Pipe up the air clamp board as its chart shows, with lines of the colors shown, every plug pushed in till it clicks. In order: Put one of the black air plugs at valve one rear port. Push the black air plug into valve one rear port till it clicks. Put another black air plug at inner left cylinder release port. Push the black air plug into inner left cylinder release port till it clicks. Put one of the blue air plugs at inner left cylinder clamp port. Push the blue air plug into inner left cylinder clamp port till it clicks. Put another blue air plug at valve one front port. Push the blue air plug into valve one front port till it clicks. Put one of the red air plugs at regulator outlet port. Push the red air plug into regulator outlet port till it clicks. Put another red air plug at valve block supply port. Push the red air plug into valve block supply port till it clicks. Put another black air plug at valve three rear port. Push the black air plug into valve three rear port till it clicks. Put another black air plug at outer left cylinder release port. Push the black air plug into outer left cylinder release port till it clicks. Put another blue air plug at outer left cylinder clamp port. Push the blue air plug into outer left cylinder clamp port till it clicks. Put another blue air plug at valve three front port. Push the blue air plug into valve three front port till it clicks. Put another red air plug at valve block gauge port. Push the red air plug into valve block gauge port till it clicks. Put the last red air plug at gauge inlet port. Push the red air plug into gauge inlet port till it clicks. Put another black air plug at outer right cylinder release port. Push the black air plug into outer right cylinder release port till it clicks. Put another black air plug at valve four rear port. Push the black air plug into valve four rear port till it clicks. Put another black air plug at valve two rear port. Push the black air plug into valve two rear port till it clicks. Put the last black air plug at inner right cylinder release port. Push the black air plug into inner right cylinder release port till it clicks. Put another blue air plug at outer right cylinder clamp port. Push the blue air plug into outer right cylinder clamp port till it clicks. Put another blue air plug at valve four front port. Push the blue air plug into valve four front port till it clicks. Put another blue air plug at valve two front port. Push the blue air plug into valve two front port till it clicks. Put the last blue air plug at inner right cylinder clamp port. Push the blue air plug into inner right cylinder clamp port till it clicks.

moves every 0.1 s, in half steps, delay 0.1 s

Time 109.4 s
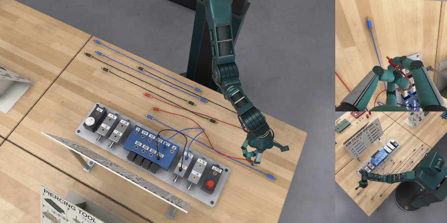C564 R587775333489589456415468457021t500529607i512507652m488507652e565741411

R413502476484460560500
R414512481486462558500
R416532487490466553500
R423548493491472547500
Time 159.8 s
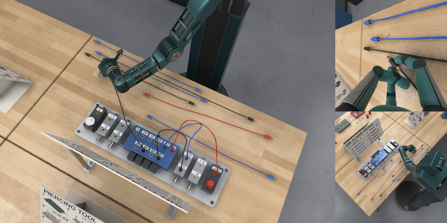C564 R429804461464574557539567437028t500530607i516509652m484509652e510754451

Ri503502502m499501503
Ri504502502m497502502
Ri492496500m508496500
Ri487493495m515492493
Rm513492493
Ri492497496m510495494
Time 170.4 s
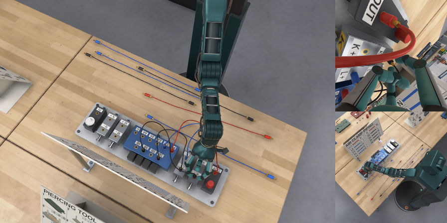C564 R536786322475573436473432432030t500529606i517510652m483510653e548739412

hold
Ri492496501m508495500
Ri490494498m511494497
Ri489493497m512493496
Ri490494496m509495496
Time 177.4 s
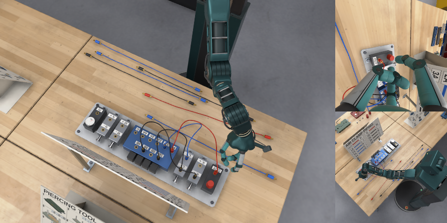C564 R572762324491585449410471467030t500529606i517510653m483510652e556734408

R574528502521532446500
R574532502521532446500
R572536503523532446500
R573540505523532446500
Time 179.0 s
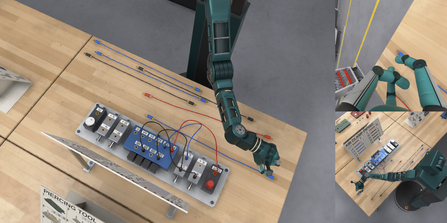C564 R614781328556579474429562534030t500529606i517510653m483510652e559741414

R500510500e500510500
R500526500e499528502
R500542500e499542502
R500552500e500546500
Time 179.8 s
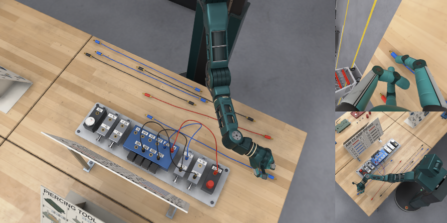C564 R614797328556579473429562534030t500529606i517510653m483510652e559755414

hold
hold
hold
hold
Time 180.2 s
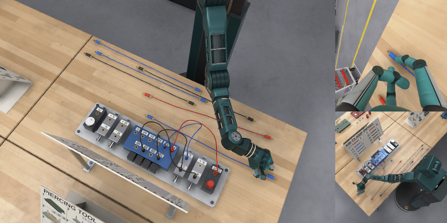C564 R614797328556579473429562534030t500529606i517510653m483510652e559757414

hold
R500502500
hold
hold
R502500501
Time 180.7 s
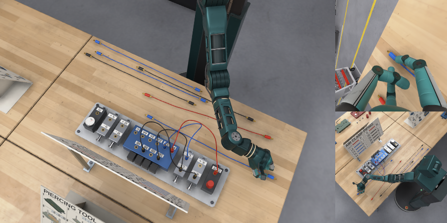C564 R614797328556579473429562534030t500529606i517510653m483510652e559757414

hold
hold
hold
R503506497500502500500
R510514494
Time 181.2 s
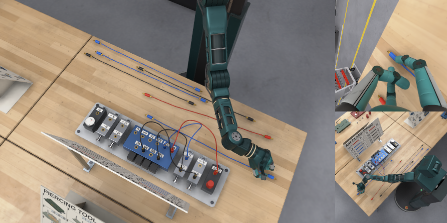C564 R614798328556579473429562534030t500529606i517510653m483510652e560757414

R517522492500504500500
R520528489500506500500
R518526488
R512518493
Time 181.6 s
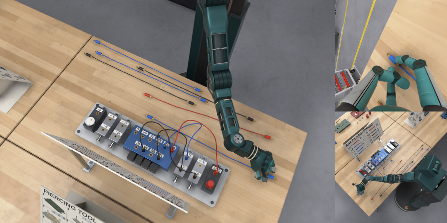C564 R618803326555579472430562536029t500529606i517510653m483510652e562753411

R507508496
R502506501
Ri502501500
Rm498501501
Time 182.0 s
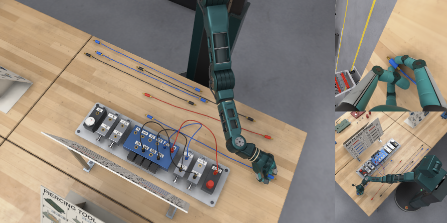C564 R619804325555579471430562536028t500529606i516509652m484509652e563751410

Ri504502501m498501502
Ri504502502m497502502
Ri492496501m508496501
Ri489494497m512493496
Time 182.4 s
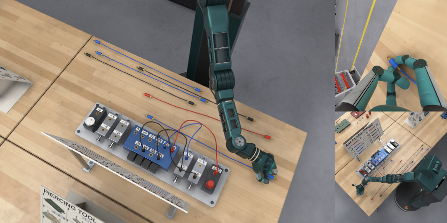C564 R619804325555579472430562536027t500529606i516509653m485509653e563751410

hold
Ri494498497m507497496
Ri495499498m507498497
Ri495499498m507498497
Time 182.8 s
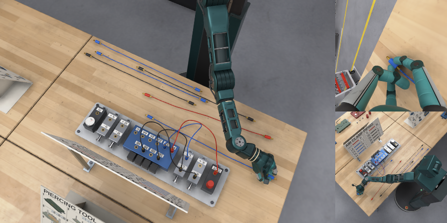C564 R619804325555579472430562536022t500529606i513508652m488507653e563751410

Ri495499498m507497497
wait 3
R500500500
R500498500
hold
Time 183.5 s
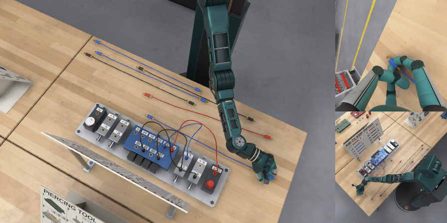C564 R619804325555579472430562536023t500529606i513508652m488507653e563752410

hold
hold
Rt500500498i490494497m509495496
Ri485492492m516491490
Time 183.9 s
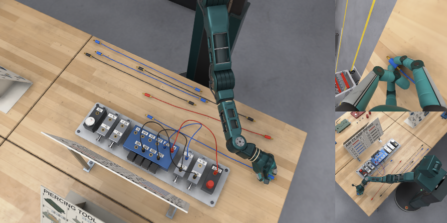C564 R619804325555579472430562536022t500529606i513508653m488507653e563752410

Rt500500499
Rt500500501
Rt500500502m514492492
hold
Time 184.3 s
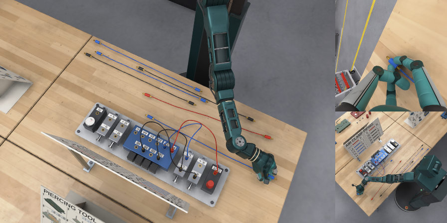C564 R619804325555579472430562536021t500529606i513508653m490506651e563752410

Rm513493492
hold
hold
R499494502
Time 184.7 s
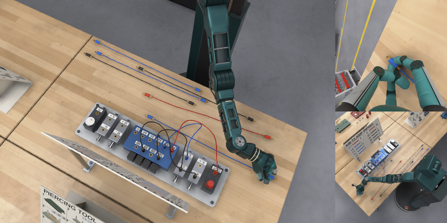C564 R619804325555579472430562536021t500530607i514508653m490506651e563752410

R499482502e499484502
R500466500e501460498
R500450500e501452498
R499448502e499458502
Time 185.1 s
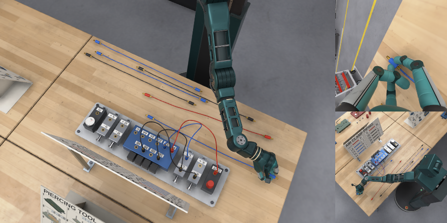C564 R619797325555579472430562536021t500530607i514508653m491505651e563746410

R499448502e499460502
R500456500e500456500
R500472500e501454496
R500488500
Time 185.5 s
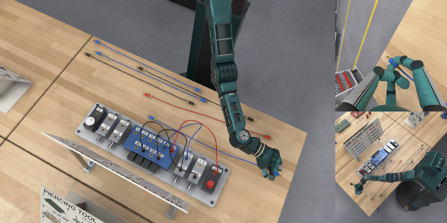C564 R619788325555579472430562536020t500529607i513508653m491505651e563736410

hold
hold
hold
hold
R490494499496494505500
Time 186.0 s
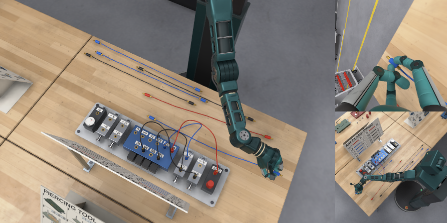C564 R619788325555579472430562536020t500530607i513508653m491505651e563736410

R478486498492488514500
R459476497484480527500
R442470499480472536500
R427464501477466546500
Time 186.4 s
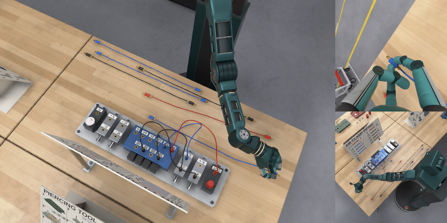C564 R613784325547583470419553523020t500529607i513508653m491505651e560736410

R423460502476464551500
R420458503475464553500
R420458505475466553500
R421460507476466556500
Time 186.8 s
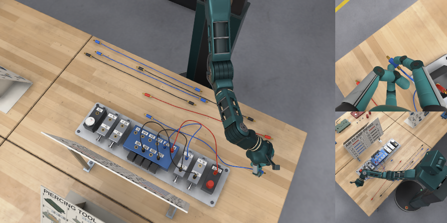C564 R595776325523590463403521492020t500530607i513508653m491505651e557736410

R423464510476466556500
R420466511476466556500
R420470513478468558500
R420474513478468558500
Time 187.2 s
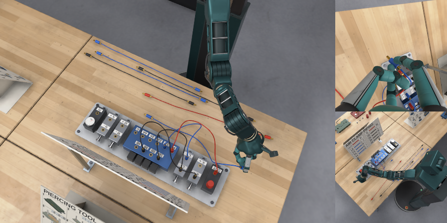C564 R577768326497586449408478469020t500530607i513508653m491505651e556739412

R421482516480466557500
R419492517482464557500
R418506521486464558500
R420530526490464558500
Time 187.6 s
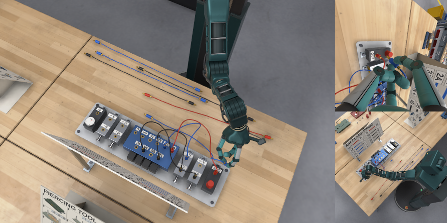C564 R559765329479572433435439455020t500529607i514508653m491505651e555745418

R426554527497466555500
R439578525502472544500
R457588519504480530500
R478574511503488518500
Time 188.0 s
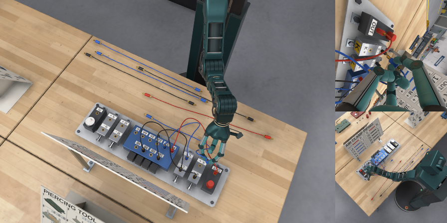C564 R544777334472562427472421445020t500530606i514508653m491505651e552754429

R493548504
R499524502
hold
hold
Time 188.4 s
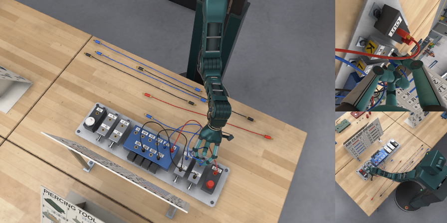C564 R543786335471561426478421443020t500529607i514508653m491505651e552755431

hold
hold
R502506501498502501500
R502512501
R501514502
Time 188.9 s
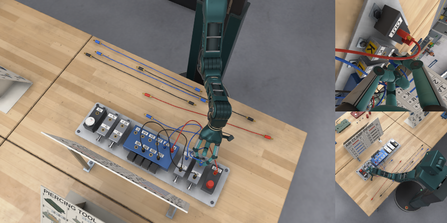C564 R543787335470560426478420444020t500530607i514508653m491505651e553756432

R499512502
R500512500
R500510500
R500506500
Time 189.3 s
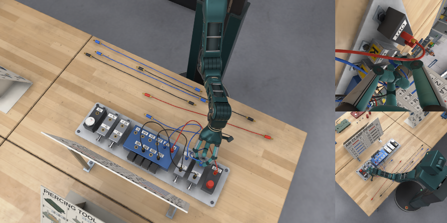C564 R543789335470560426478420444020t500529607i513508653m491505651e552756433

hold
hold
R500506500
R500510500
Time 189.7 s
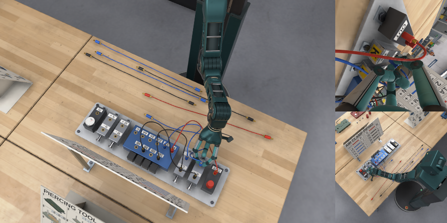C564 R543790336470560426478420445020t500530607i513508653m491505651e552756433

R500512500
R502512501
R502512501
hold
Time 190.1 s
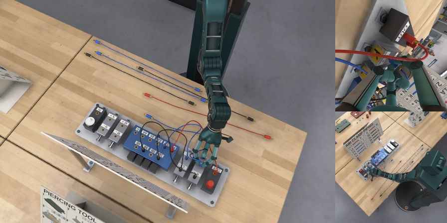C564 R543791336470559425478420445020t500530607i513508653m491505651e553756433

hold
hold
Ri504503500m495503499
Rt500500497i507504500m493504499
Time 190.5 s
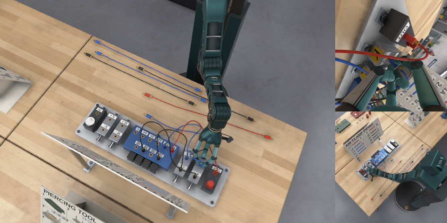C564 R543791336470559425478420445021t500529607i514508653m490506650e553757433

Ri508505499m493504499
Ri505503500m491505500
Ri500500501m496502502
Rt500500501i497498501m499501503
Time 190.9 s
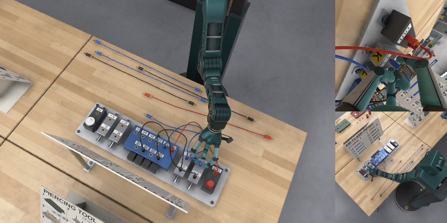C564 R543792336470560426478420444033t500529604i520512652m481511650e553757433

Ri497498500
Rt500500502m502499501
Rt500500502
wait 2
R499488498509500496500
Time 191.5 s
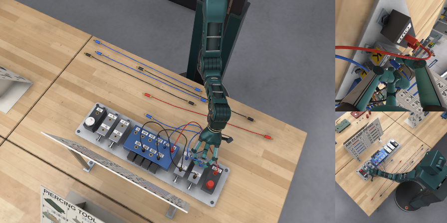C564 R543792336470560426478420444030t500530606i518510653m483510652e553756433

R498476493519500493500
R496472491521500491500
R496476493521500491500
R497484495514500494500
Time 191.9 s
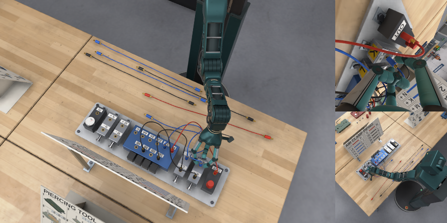C564 R543788334473570433474428435030t500530606i518510653m483510652e551751424

hold
hold
hold
Ri492495500m508496501
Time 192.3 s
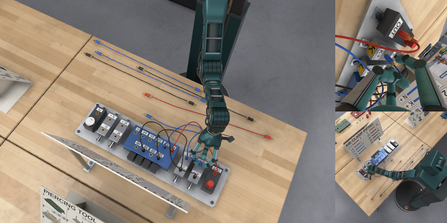C564 R543786334475573437473432432030t500530606i518510653m483510652e551749422

Ri489494498m510494498
Ri489493496m512493496
Ri489494495m509495496
Ri487492493m513492493
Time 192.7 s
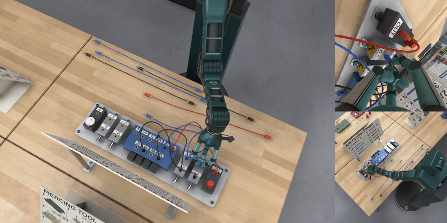C564 R543786334475573437473432432018t500529607i510506652m491505652e551749422

Ri486492492m514492492
Rm515491491
Rt500500498m515491490
Rt500499497
hold
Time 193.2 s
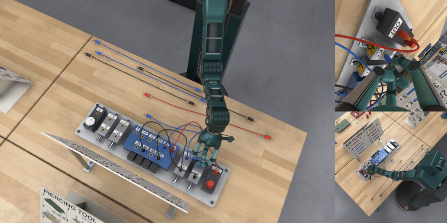C564 R542786334475573436473432432016t500529604i509505652m492505651e551749422

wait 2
R502500499
R505502495
R505506495
R502510499
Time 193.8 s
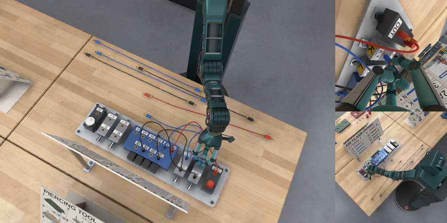C564 R543786333475573436473432432015t500529603i509505652m492505651e551749422

R502516501
R502520501
R502526501t500500499m510494495
R502528501m513492493
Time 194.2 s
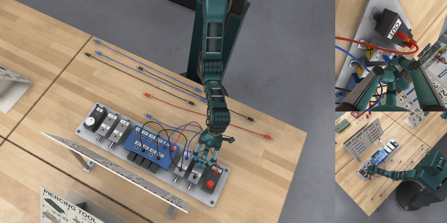C564 R543787333474572435473431433015t500528603i509505651m492505651e551749422

Rt500500501
R503524503m514492492
Rm515492491
Rt500501501m515491490
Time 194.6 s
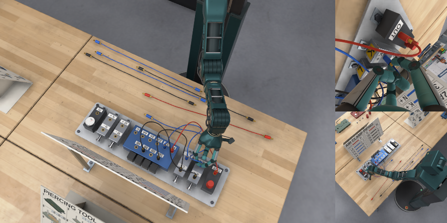C564 R543788333474572435473431433015t500529604i508505651m491505651e551749422

hold
R501512502
R503504503
R503498503
R504494501
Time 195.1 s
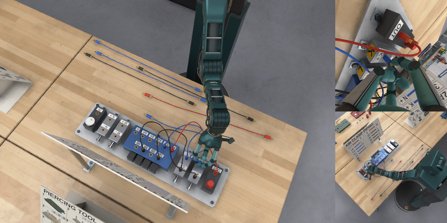C564 R543788333475573436473431433016t500529605i508505651m491505651e551749422

R502494501
hold
hold
Ri508504499m493504499
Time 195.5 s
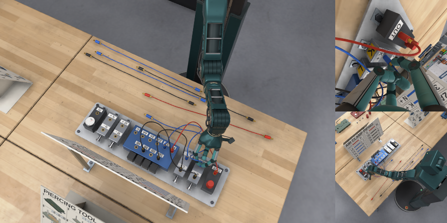C564 R543788333475573437473432432016t500530605i508504651m492505651e551749422

Rt500500501
Rt500500502i508504499m492504499
Ri509505500m491505500
R500500500i504502502m496502502
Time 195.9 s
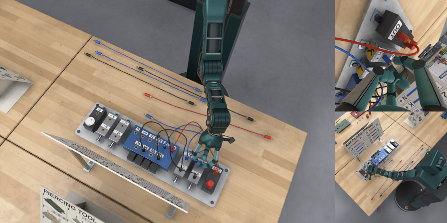C564 R543787333475573436473432432027t500530606i515509650m484509650e551749422

Rt500499497m499500502
Ri499499502
Rm502499501
hold
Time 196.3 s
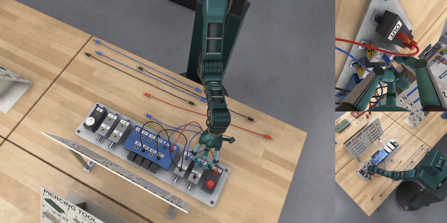C564 R543787333475573437473432432030t500529604i518510652m482510652e551749422

hold
R502488509t500500501
R505474518498498501500t500501502
R509458527486498505500
R509446536475496510500t500501502
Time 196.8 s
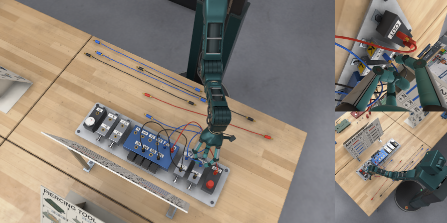C564 R544783336475572435474430433029t500529605i517510652m483510652e552751425

R496430546467486522500t500500501
R480420557468476535500
R461434560481470547500
R447456558495466557500
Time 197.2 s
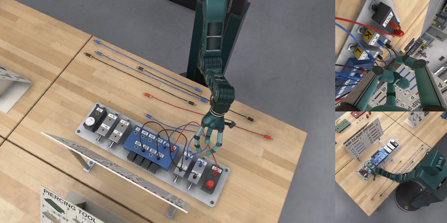C564 R542767346473551418496415448030t500530606i517510652m483510652e553760440

R439478556509466558500
R437490555522468558500
R438498553530470556500
R438506553540472552500
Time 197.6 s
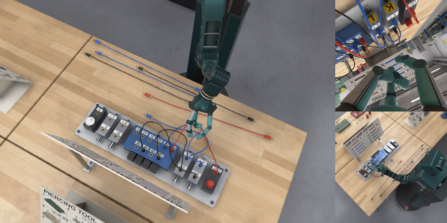C564 R530763358475548416543428446029t500529606i517510652m483510652e550764449

R438510553546476550500
R440512552550480545500
R445516551555484540500
R447520550558486537500
